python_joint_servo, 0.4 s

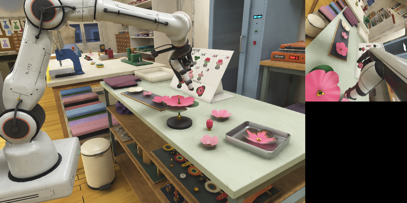R joints -3 18 86 24 69 -127, 693 165 159, 36 0 -93, 5 100 2, 83, tips 21 -5 176, 21 138 178, 9 62 105, -14 57 94, -30 55 85. Torso joints 405. Base. Camera 364 -680 398, 19 92 -34, 97 -22 -6
arm.servo_j([-0.055, 0.314, 1.500, 0.414, 1.211, -2.223])
arm.gripper.move(0.083)
arm.move_thumb(0.021, -0.005, 0.176)
arm.move_index(0.021, 0.138, 0.178)
arm.move_middle(0.009, 0.062, 0.105)
arm.move_ring(-0.014, 0.057, 0.094)
arm.move_little(-0.030, 0.055, 0.085)
torso.move(0.405)
base.move(0.000, 0.000, 0.000)

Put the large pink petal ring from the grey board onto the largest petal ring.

arm.servo_j([-0.216, 0.278, 1.574, 0.442, 1.120, -2.155])
arm.move_ring(-0.014, 0.057, 0.093)
arm.move_little(-0.030, 0.056, 0.084)
